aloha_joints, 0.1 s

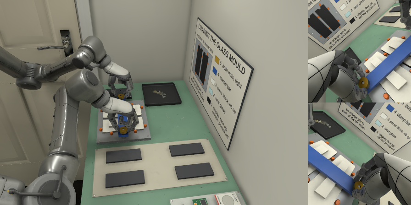R joints 50 7 -68 101 12 -100 81, 556 130 45, 0 0 -100, 100 5 0, 19, tips 15 32 134, 26 64 134, 7 69 135, -11 46 60. L joints 9 37 -8 124 31 -85 20, 559 350 46, 0 0 -100, -99 17 0, 21, tips 15 -29 134, 27 -71 135, 5 -62 132, -11 -47 60. Torso joints 720. Base. Camera 556 -505 611, 14 80 -58, 99 -16 2
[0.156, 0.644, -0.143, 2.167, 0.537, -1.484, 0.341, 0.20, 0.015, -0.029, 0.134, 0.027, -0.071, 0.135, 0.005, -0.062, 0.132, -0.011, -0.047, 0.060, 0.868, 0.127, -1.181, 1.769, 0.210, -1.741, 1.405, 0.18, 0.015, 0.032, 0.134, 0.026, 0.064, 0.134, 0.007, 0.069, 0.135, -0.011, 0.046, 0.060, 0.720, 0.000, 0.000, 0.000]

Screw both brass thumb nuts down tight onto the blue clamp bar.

[0.163, 0.590, -0.169, 2.178, 0.398, -1.542, 0.471, 0.21, 0.015, -0.029, 0.133, 0.027, -0.073, 0.135, 0.006, -0.065, 0.132, -0.011, -0.047, 0.060, 0.866, 0.131, -1.178, 1.771, 0.210, -1.745, 1.406, 0.04, 0.018, 0.062, 0.122, 0.024, 0.055, 0.131, 0.006, 0.053, 0.128, -0.011, 0.046, 0.060, 0.720, 0.000, 0.000, 0.000]
